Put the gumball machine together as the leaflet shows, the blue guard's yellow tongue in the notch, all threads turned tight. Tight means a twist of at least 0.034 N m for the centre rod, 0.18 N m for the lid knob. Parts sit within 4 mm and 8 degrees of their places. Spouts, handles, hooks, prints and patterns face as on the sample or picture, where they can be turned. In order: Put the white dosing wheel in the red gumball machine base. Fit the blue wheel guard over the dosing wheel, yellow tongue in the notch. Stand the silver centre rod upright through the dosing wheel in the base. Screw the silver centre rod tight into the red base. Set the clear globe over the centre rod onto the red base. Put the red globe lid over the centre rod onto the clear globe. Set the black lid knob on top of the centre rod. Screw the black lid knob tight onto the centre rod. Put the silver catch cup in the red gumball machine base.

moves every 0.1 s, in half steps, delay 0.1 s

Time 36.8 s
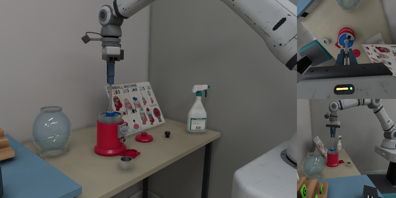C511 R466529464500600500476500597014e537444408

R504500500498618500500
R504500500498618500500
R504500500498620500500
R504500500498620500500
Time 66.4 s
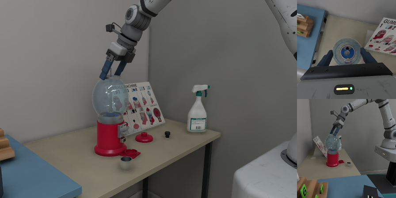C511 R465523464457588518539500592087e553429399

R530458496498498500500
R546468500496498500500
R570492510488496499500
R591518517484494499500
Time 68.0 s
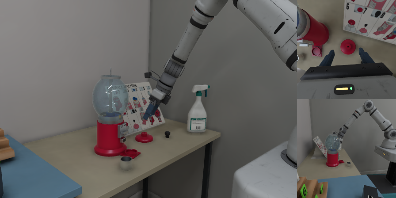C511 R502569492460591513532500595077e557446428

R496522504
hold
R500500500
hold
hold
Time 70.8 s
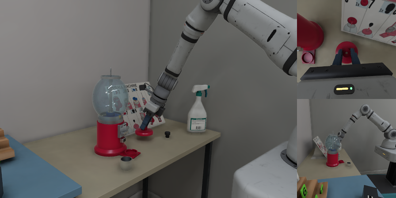C511 R497577494460590514533500594025e552454433

R483370483504512502500
R483370485502514502500
R483370489502514502500
R479368489502514502500
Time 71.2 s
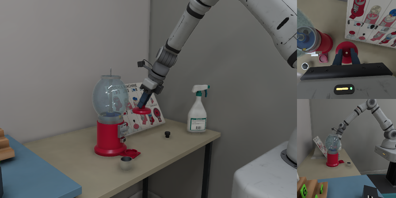C511 R494552491460590520541498591025e556439420

R475370485500514502500
R469372478498514502500
R460382468498514500500
R448392455498514498500
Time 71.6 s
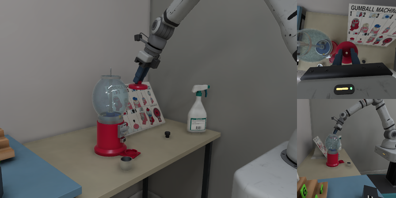C511 R489526488461589524550498587025e561429408

R435410439496516498500
R424430426496516498500
R424454422496512500500
R432480426496508500500
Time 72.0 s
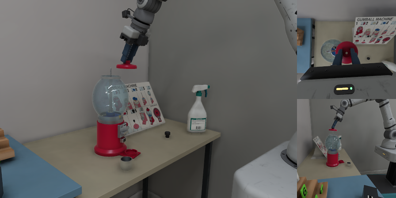C511 R476507477465590527559499581025e559425398

R451500443496506500500
R472516466
R489518485
hold
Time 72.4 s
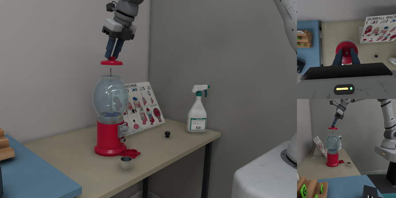C511 R466506465467591527563500578025e555426394

R500502498
hold
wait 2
R500502500
R498506502
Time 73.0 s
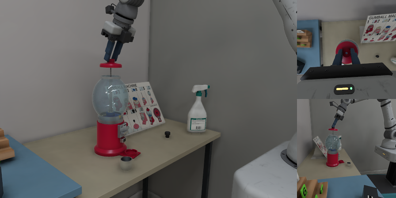C511 R465508464467591526562500578025e555426394

R498510502
R500510500
R502510498
R500508500
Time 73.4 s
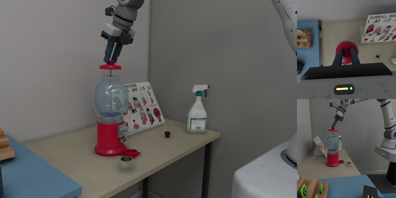C511 R465509465467591526562500578025e554426395

R500508500
R500510500
R500510500
R500510500
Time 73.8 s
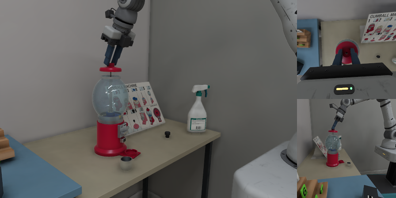C511 R465511465467591526562500578025e554427395

R500510500
R502510500
R500510500
R500510500
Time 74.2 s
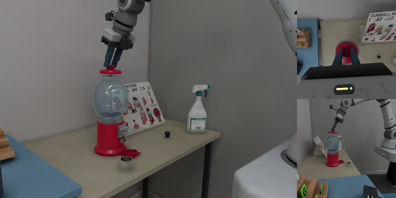C511 R465514465467591526562500578025e553427395

R500510498
R500510498
R500510500
R500510500
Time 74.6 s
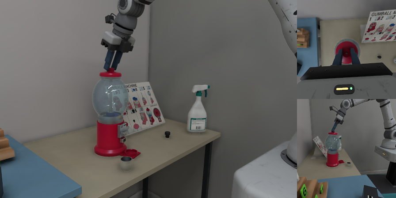C511 R465516465467591526562500578025e552427396

R500510500
R500508500
hold
hold
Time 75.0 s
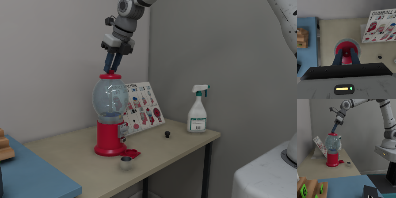C511 R465518465467591527562500578025e552428396

R500502500500500500516
R500500500
hold
hold
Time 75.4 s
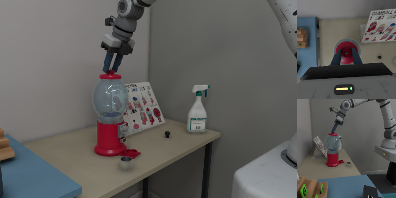C511 R465518465467591527562499578037e552428396

hold
R506478496
R512460493500500500534
R526452497500498500500
